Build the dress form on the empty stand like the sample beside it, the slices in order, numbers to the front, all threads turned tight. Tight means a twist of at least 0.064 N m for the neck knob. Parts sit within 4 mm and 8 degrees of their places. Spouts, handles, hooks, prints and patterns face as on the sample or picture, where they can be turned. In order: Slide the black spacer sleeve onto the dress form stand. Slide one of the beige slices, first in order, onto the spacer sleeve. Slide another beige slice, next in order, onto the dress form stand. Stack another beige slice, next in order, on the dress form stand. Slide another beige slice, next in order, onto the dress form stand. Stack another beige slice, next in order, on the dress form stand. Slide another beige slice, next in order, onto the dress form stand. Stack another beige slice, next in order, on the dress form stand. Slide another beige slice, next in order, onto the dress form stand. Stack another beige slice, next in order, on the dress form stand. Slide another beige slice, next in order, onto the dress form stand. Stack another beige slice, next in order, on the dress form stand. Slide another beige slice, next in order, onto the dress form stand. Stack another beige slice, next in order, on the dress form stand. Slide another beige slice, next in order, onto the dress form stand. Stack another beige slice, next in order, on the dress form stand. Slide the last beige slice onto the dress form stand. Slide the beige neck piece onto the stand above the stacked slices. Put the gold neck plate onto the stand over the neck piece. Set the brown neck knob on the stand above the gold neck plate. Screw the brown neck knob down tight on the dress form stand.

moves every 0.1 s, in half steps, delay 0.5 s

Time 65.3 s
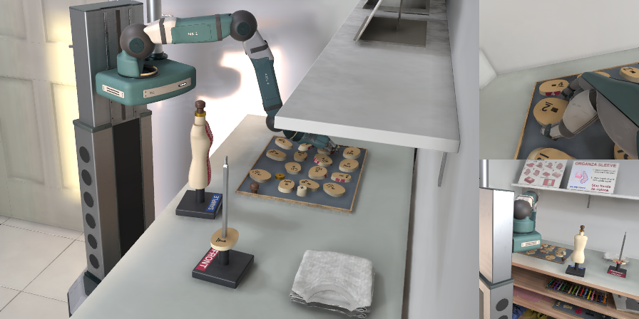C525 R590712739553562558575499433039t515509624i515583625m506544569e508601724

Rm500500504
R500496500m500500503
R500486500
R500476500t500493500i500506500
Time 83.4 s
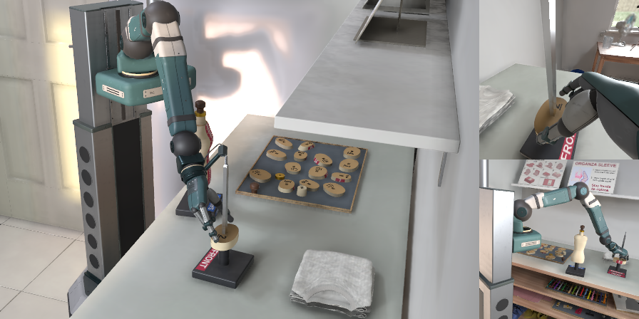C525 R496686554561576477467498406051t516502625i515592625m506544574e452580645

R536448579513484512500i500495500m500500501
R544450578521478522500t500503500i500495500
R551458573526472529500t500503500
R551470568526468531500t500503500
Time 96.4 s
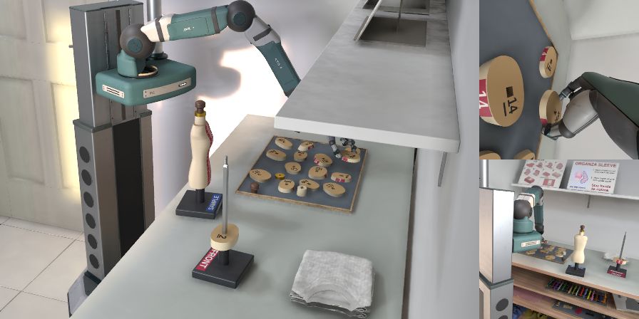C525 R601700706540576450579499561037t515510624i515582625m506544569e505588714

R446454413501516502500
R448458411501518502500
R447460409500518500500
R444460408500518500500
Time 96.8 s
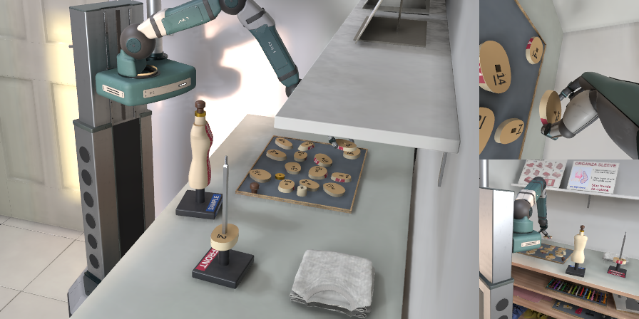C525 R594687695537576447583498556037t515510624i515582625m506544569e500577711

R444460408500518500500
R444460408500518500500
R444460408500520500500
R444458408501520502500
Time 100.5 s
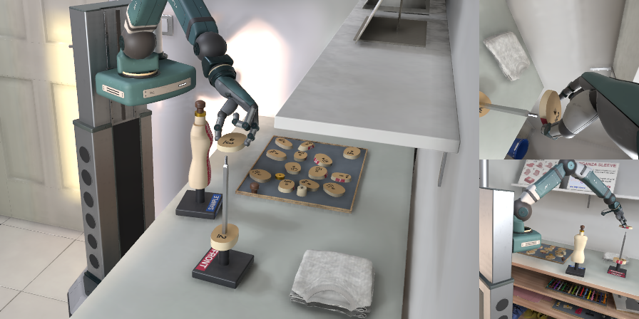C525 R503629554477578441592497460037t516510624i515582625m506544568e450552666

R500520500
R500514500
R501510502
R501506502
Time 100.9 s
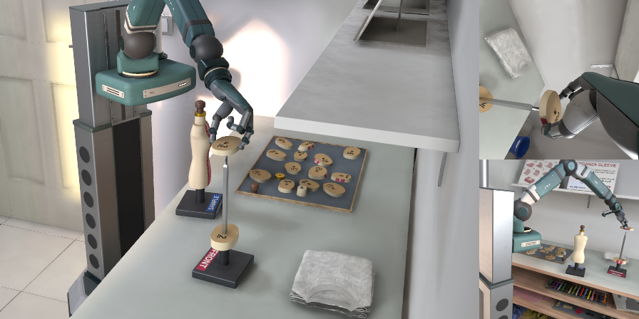C525 R501631553476578442591497459037t516510624i515582625m506544568e450552665

R500502500
hold
hold
R500508500
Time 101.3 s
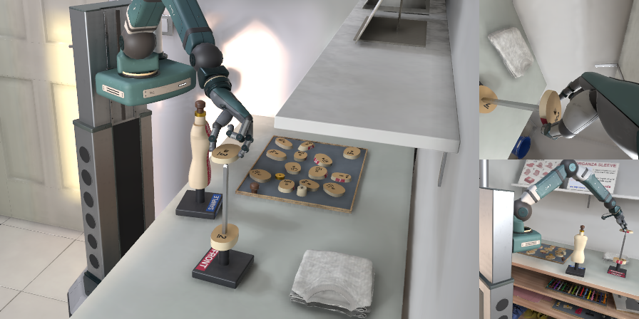C525 R501636553476578442591497459037t516510624i515582625m506544568e451554664

R500516500
R500520500501498502500
R500520500
R500520500
R500520500
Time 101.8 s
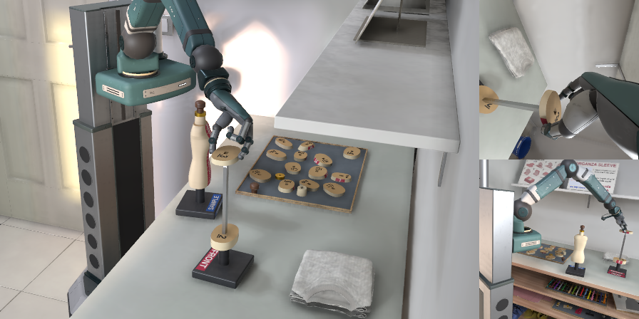C525 R501636553476578442591497459037t516510624i515582625m506544568e451554664

R500526500
R500534500
R500548500
R500560500
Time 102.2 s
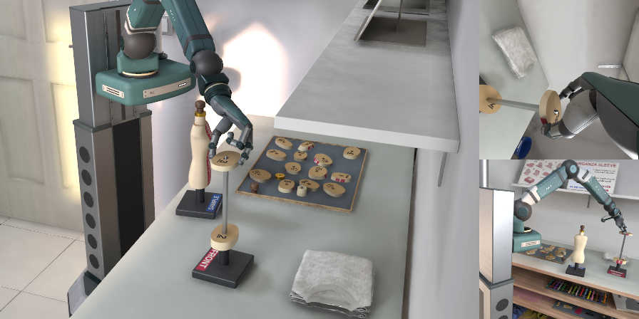C525 R501641553475578442591498459037t516510624i515582625m506544568e451556662

R500570500
R498576501
R501578502
R500578500
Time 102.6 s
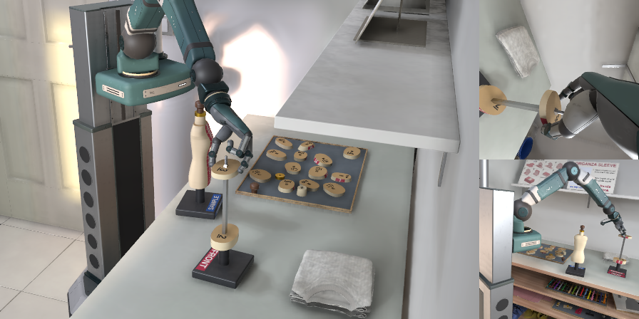C525 R501647553475578442591498459037t516510624i515582625m506544568e453559660

R500576500
R500572500
R501562502
R501550502
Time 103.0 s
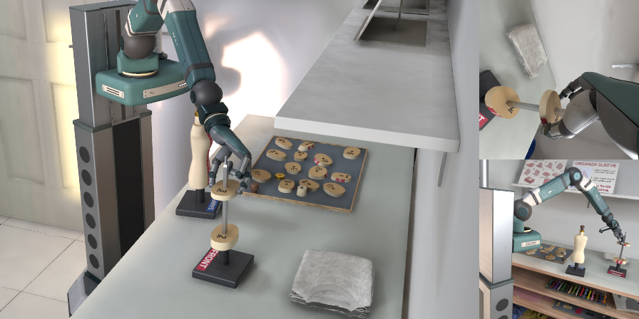C525 R501661553475578442591498459037t516510624i515582626m506544568e455565656

R500536500t499504500
R500524500
R500516500
R500510500t499503500i500497500
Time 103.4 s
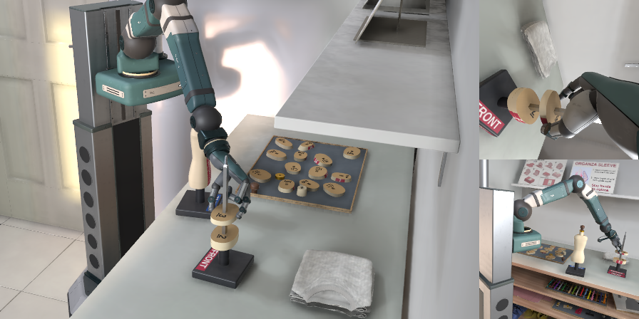C525 R501677553475578442591498459037t516511624i515582626m506544568e457574650

Rt500501500i500499500
Rt500499500i500501500
Rt500497500i500503500
Rt500495500i500505500
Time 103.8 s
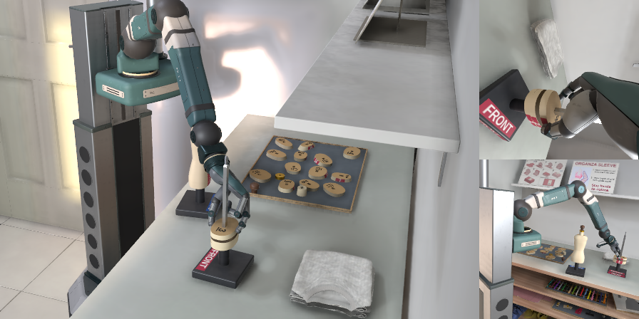C525 R501686553475578442591498459037t516511624i515582626m506544568e458580648

Rt500493500i500507500m500500503
Rt500495500i500505500m500500504
Rt500498500m500500504
Rm500500503
Rm500500502
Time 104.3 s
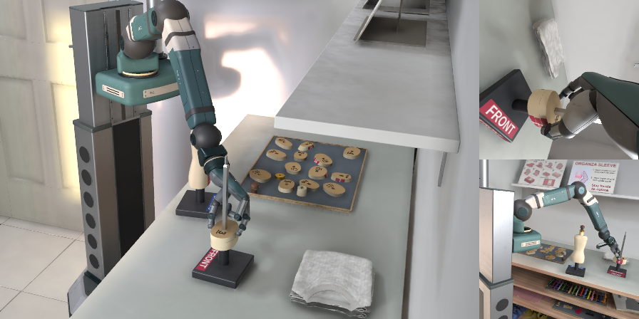C525 R501687553475578442591498459039t515509624i515584626m506544568e459581648

hold
hold
R503490509t500502500i500499500
R508478521499498498500t500504500i500497500m500500498
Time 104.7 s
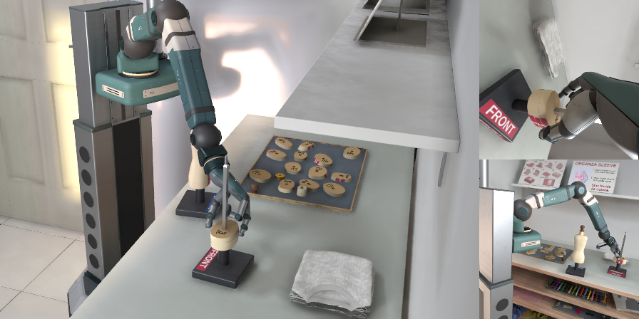C525 R501687553475578442591498459048t515503624i515590626m506544572e459581648

R516472537498494501500t500501500i500499500m500500501
R524472547500492500500t500504500i500496500m500500499
R537476535500492500500t500502500i500498500m500500501
R546480519500492500500t500504500i500497500m500500498
R545488513500492500500t500499500i500501500m500500501
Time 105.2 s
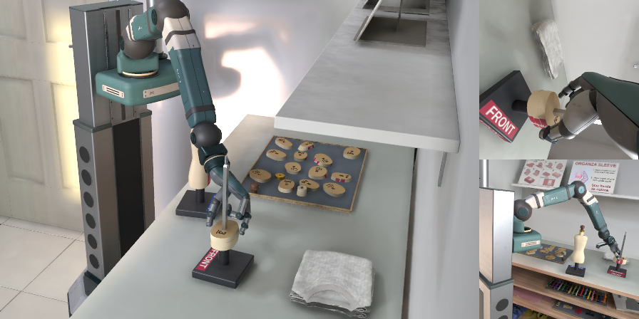C525 R501685555476578442591498459047t515504624i515590626m506543574e459580648

R547494519502492499500
R550500537504492499500
R556504558507492497500
R558508575513494495500
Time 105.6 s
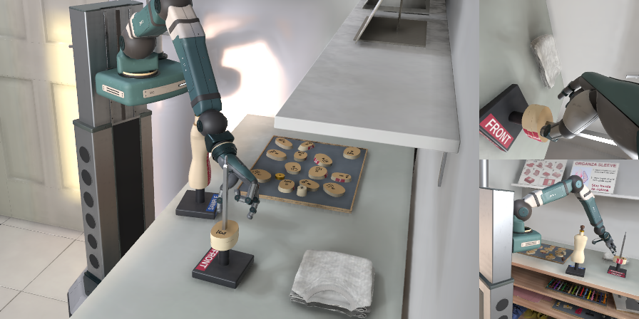C525 R507680562479577440593498465042t515508624i515586626m506543573e460573653

R559510585519498495500
R561512588523502494500
R559514591527504492500
R559512591529508491500
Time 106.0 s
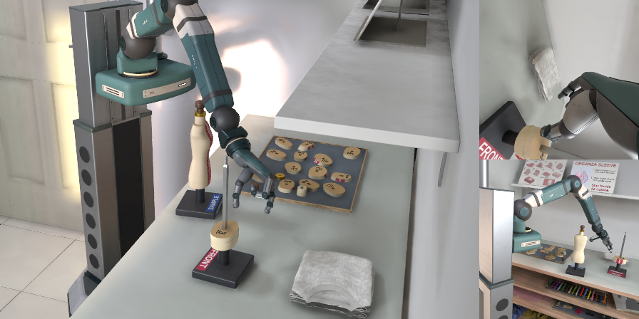C525 R519679570484579441596498471043t515507624i515587626m506543574e465572657

R558512592530512489500
R557514590532518488500
R555514591533522486500
R556514592532524484500
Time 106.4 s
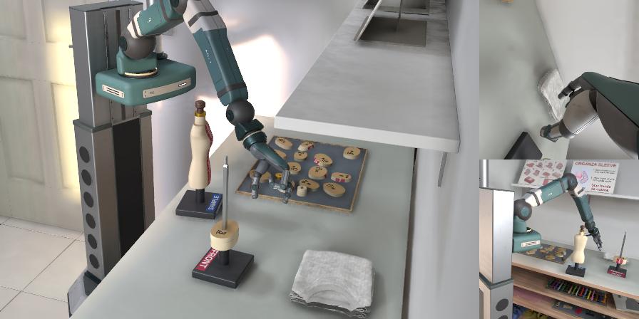C525 R530682586487587452595498470043t515507624i515587626m506543574e470570661

R554514593532526484500
R551516592532528482500
R551516592531530480500
R550516594528528479500
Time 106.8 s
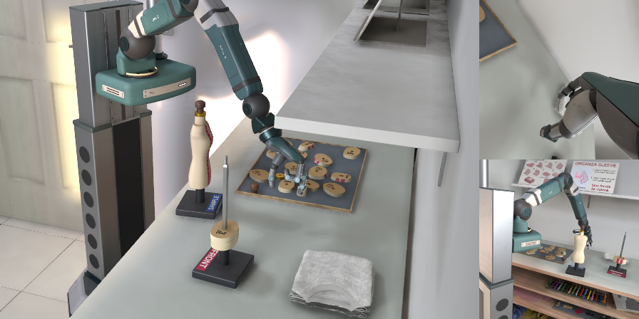C525 R544685609492597477591498458043t515507624i515587626m506543574e477569669

R550514594528526477500
R551514596525524476500
R551514596523520476500
R549514597520514480500
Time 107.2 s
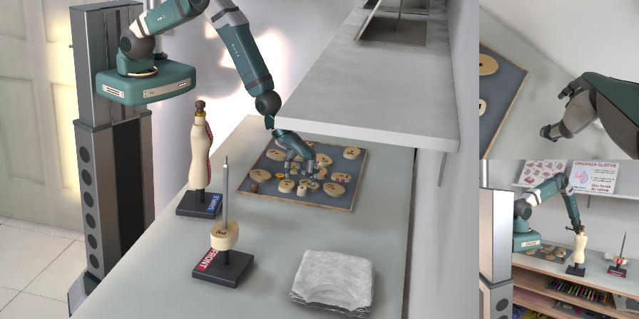C525 R554688626501600498581498442043t515507624i515587626m506543574e481569674

R547514598518508480500
R549514597515504482500
R549512597513500484500
R550512599509494490500
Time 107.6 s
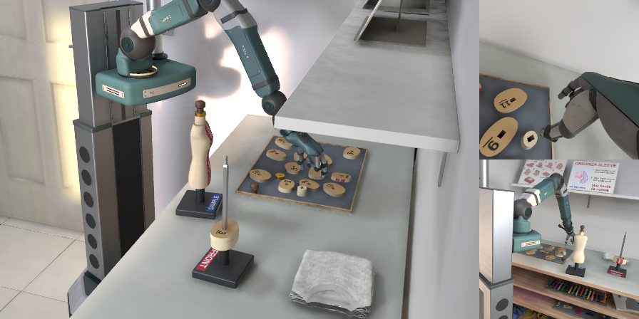C525 R565691647519597516569498427043t515507624i515587626m506543574e487570681

R551510598504486494500
R552508600501484497500
R550506601502482499500
R550506601500482500500
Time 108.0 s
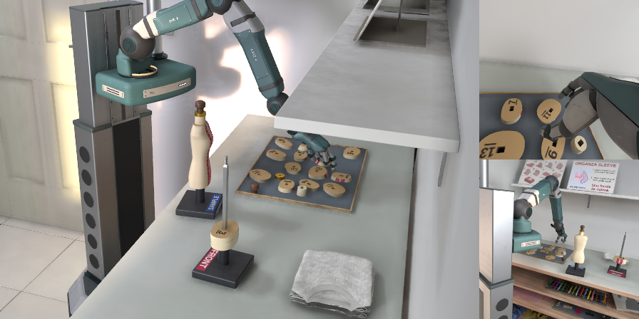C525 R576694668533591526564499424043t515507624i515587626m506543574e493573690

R550508601500482500500
R548508600500482500500
R548510600499484498500
R547514598501484497500
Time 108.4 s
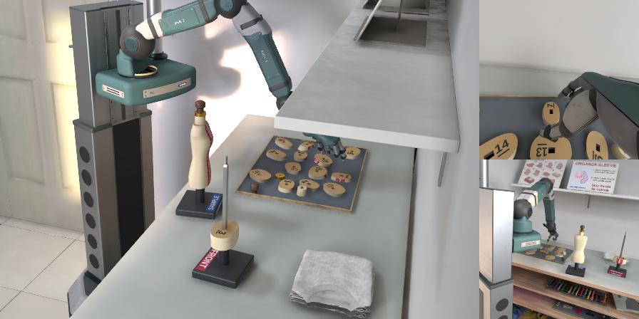C525 R587696688533589533572499430043t515507624i515587626m506543574e498578699

R546520594500484500500
R539526582500488500500
R530532564502490499500
R518530538
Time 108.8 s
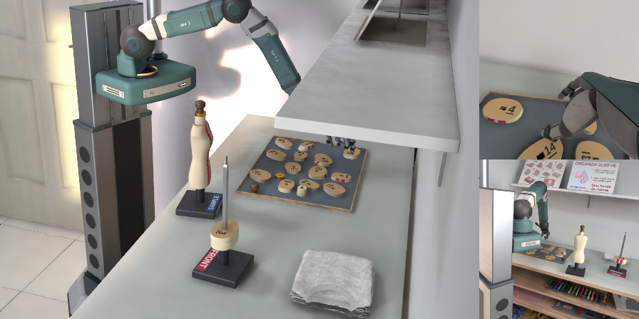C525 R597698710528589537580499440043t515507624i515587626m506543574e503583709

R509526518
R503514507499498498500
hold
hold
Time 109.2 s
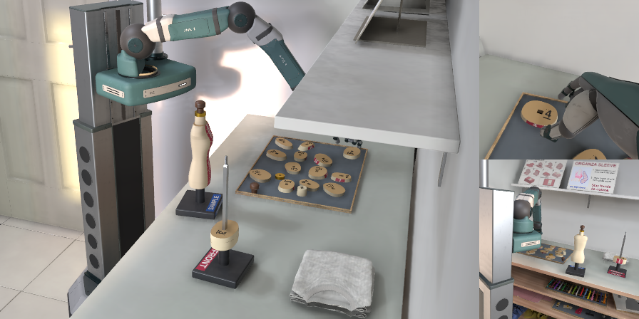C525 R606703728524589539586499449043t515507624i515587626m506543574e506593718

hold
hold
hold
R509502501
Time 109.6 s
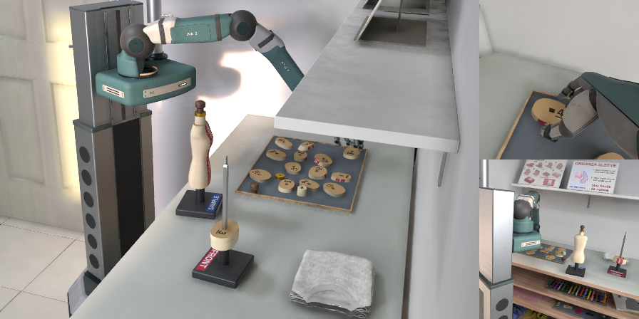C525 R608707732524589540587499451043t515507624i515587626m506543574e508600720

R518504502
R515514501
R508522499
R502522499
R500518500t500504500i500496500
R500508500
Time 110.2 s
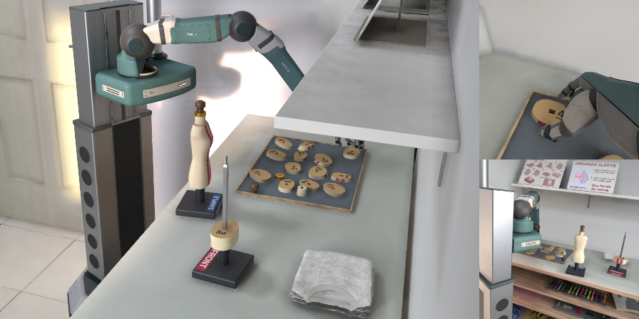C525 R610708732524589540587498451043t515507624i515587626m506543574e508600720

Rt500504500i500496500
Rt500504500i500496500
Rt500504500i500495500
hold
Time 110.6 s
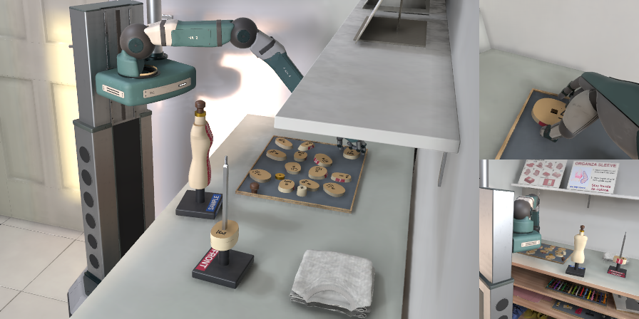C525 R611712733524589540587499451043t515507624i515586626m506543574e509606721

Rt499504500i500495500
Rt499502500i500498500
Rt499504500i500496500m500500498
R502500499493494505500t500504500m500500497
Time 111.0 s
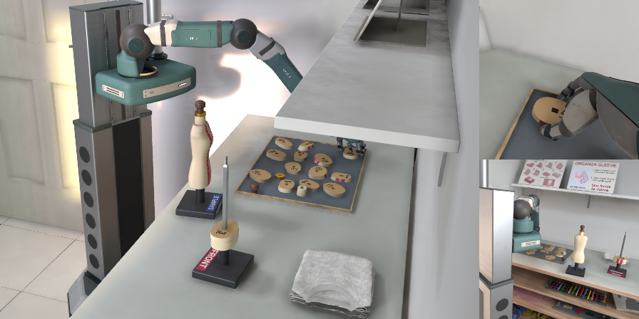C525 R611712733524589540587499451038t516509624i515582626m506543574e509607721

R503500501484484508500t500505500m500500497
R503500503474472510500t500506500m500500497
R504498505468464512500t499505500m500500497
R505500507464456511500i501496499
R505500507462452508500i501495499
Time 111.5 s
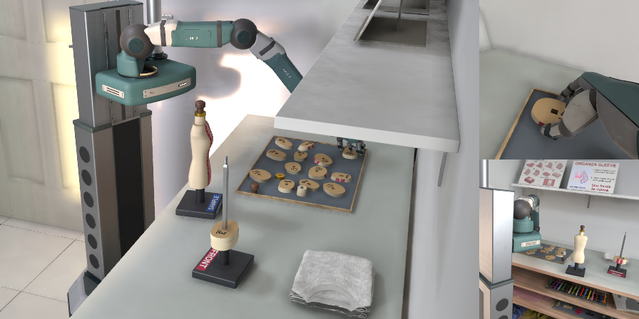C525 R611712733522590539588499453036t516510625i515579626m506544572e509607721

R503500507462450506500
R500500506462450501500
R498500507463450497500
R496500508464450494500
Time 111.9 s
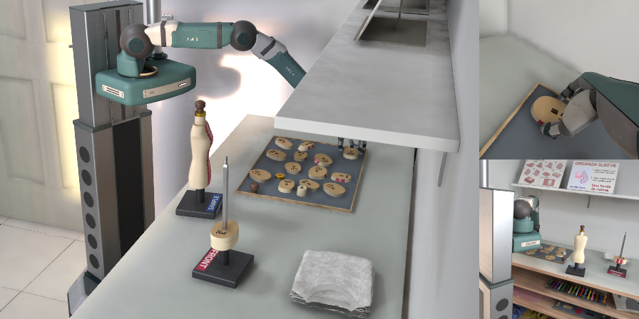C525 R611712733509597525596499472036t517511625i515579626m506544569e509608721

R496502508464450490500
R498502505463452486500
R495504504463452482500
R493506505462454478500
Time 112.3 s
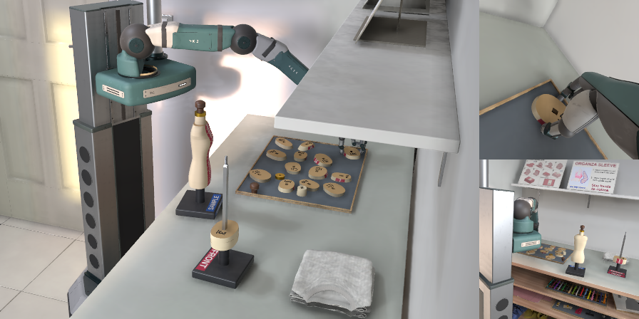C525 R612712733502600498600499509036t516510625i515579625m506544569e509611723

R491506505462458473500
R493508505464462471500
R493508503467466468500
R493508503468472467500
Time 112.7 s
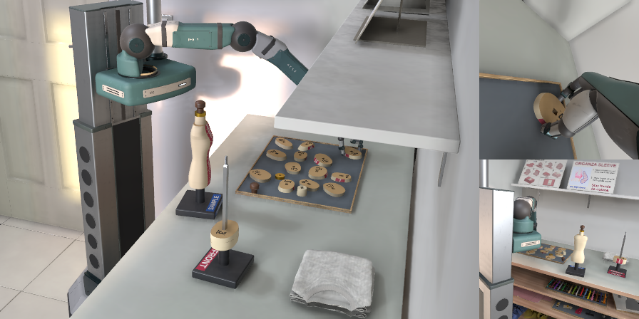C525 R611712733515595474590499544036t516510625i515579625m506544569e509610725

R494506502477480472500
R496504501485488482500
R498500501496496495500
R500496500504504505500
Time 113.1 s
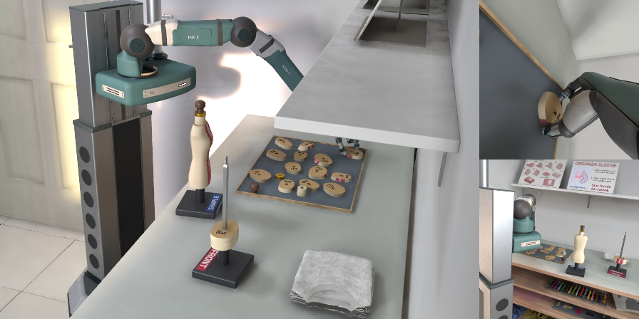C525 R611712734542580458572499570035t515510625i515579625m506544569e508606727

R502494499511508513500
R504492499514510516500
R504492499511510513500
R502492499508508510500
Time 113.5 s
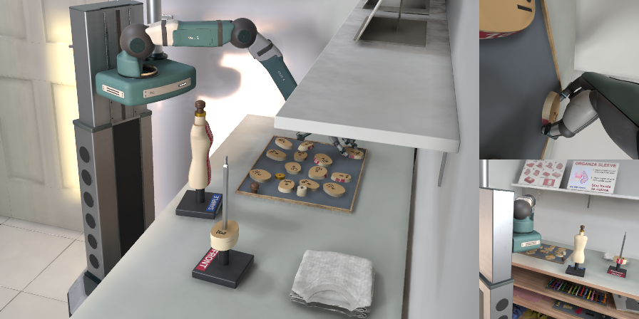C525 R611713734560565453562499578036t515510625i515579625m506544569e508607728

R500486500
R500478500
R500476500
R500480500
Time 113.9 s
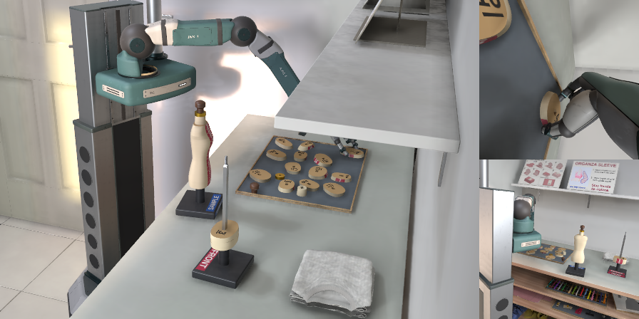C525 R611712734551573455567499575036t515510625i515579625m506544569e508606727

hold
R500496500
hold
hold
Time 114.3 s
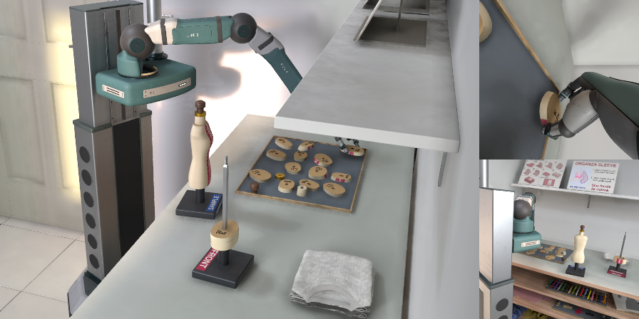C525 R611709734548576456568499573036t515510625i515579625m506544569e508603727

R499486498
R495470493500502500500
R489450483
R482440468500504500500
R472434448500508500500
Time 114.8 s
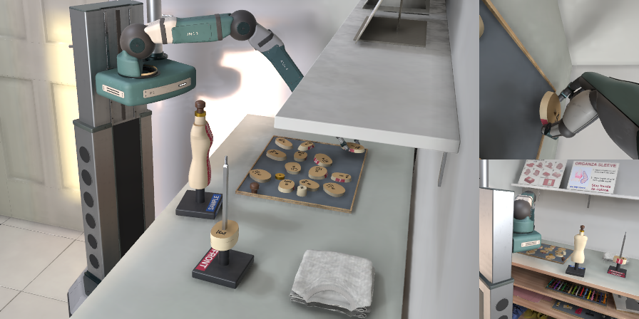C525 R611707734548576456568499573036t515510625i515579625m506544569e507601727

R462438431500512500500
R454444423501512502500
R452452416501514502500
R452458411500516500500
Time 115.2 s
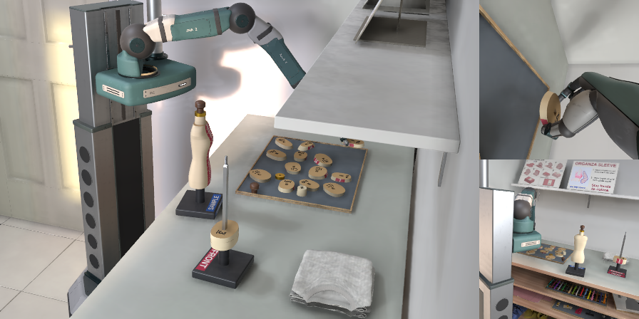C525 R609699731548576455569499572036t515510625i515579625m506544569e506595726

R451464409500516500500
R449466408500516500500
R448468406500516500500t502505500i500496500
R448468406499516503500
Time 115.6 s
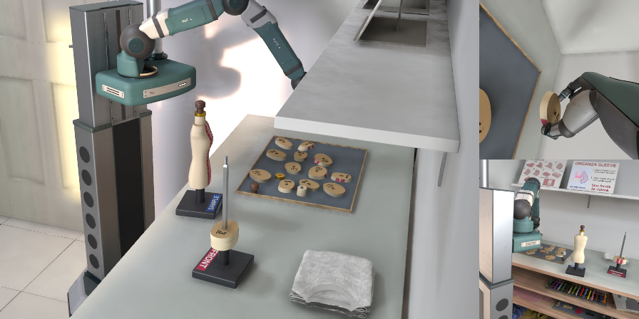C525 R601686717544576452575499567036t515510625i515579625m506544569e501579720

R448468406499518503500
R451468407500518500500
R451468407500518500500
R448468406500518500500
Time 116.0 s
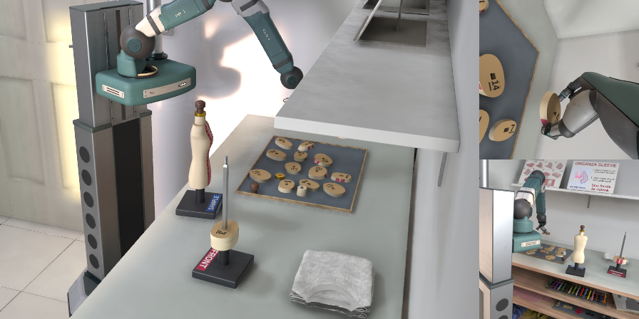C525 R590679699539576448582498558036t515510625i515579625m506544569e495568713

R448468406500520500500t499504500
R448466406500520500500
R449466408500520500500
R449468408501520502500
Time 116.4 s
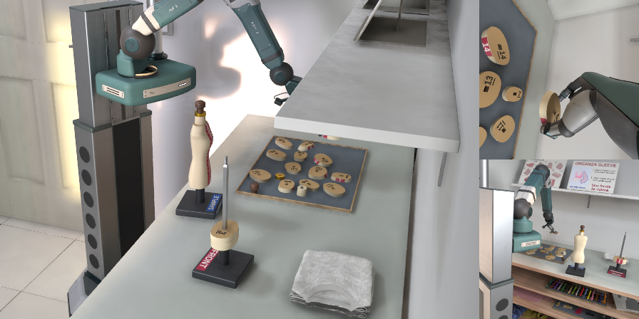C525 R577671677531576443589498545035t517511625i515579625m506544569e486558703

R448470406501520502500
R448468406498520501500
R448466406498520501500
R449466408500520500500
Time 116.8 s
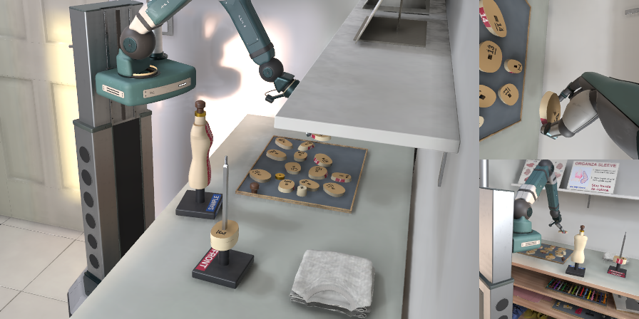C525 R566664658523576440595497532036t516510625i515579625m506544569e478552697

R449466408500520500500
R448468406500520500500
R446468407500520500500
R447468409500520500500
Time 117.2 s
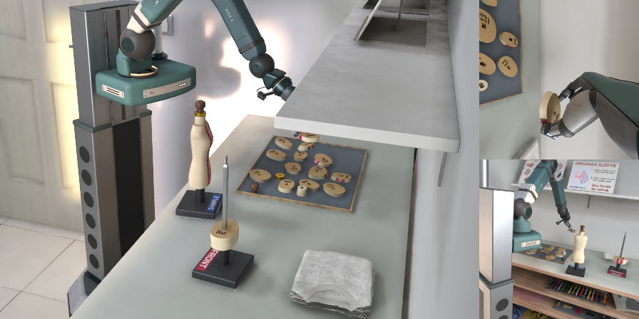C525 R555657639513577437598498519036t516510625i515579625m506544569e470548692

R447468409500518500500
R448466406498518501500
R446466407498518501500
R447468409500518500500
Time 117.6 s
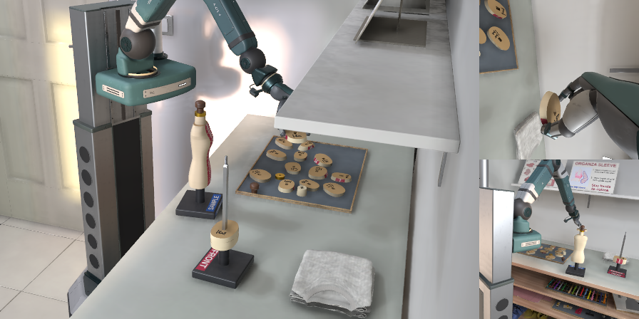C525 R546651622505577436600498506036t516510625i515579625m506544569e465546688

R447468409500518500500
R446468407500518500500
R446470407500518500500
R447474409500516500500
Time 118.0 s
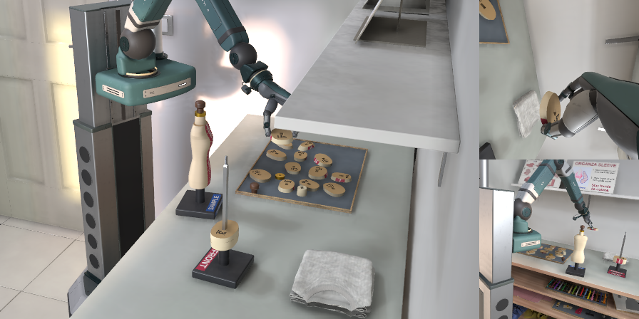C525 R534644603496577436600498492036t516510625i515579625m506544569e460545684

R445476409498516501500
R444478408498516501500
R448482411500516500500
R454490421500514500500
